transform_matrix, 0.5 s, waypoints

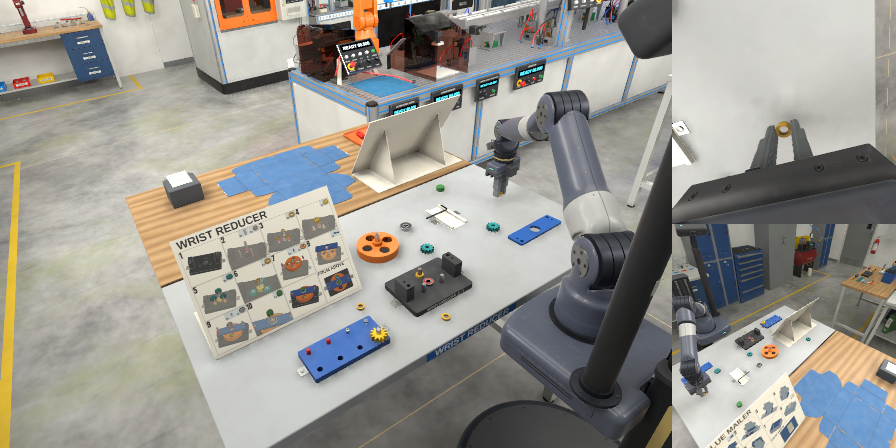R 584 -290 40, 0 -1 -100, 2 -100 1, 21. Base. Camera -291 805 834, 74 -38 -56, -51 -86 -8
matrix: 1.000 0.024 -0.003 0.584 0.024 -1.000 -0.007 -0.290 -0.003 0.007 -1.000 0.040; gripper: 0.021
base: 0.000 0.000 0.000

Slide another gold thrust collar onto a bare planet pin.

matrix: 0.975 0.221 -0.006 0.501 0.221 -0.975 -0.004 -0.116 -0.006 0.003 -1.000 0.066; gripper: 0.000
